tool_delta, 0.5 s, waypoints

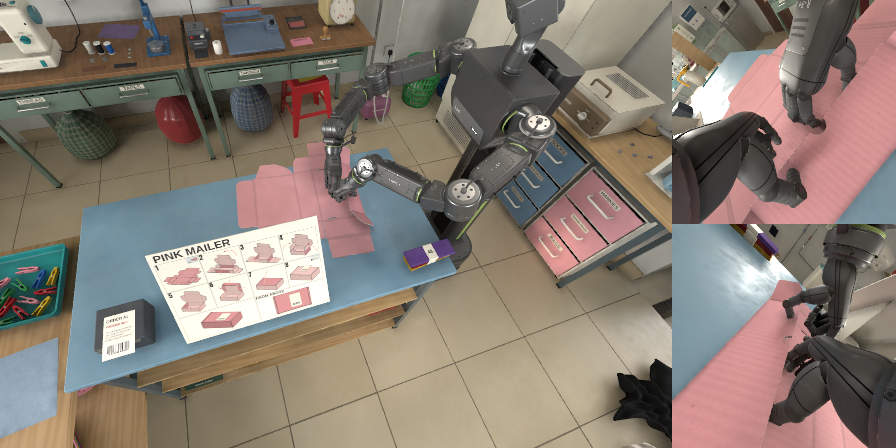R 50 942 796, -4 100 -2, 9 -1 -100, 53, tips 12 7 104, 17 72 105, 4 72 105, -11 72 102, -23 74 92. L 80 926 705, 13 99 -1, 99 -13 0, 25, tips 17 -14 90, 13 -65 92, 5 -36 63, -9 -34 56, -18 -33 50. Base. Camera 1777, 5 84 54, 100 -6 0

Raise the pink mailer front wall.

R501498520504501498503t500498501i505503500m500499501r500501500l500500500 L507529484519500500494t499496498i500500500m500500500r500500500l500499500 B500500500
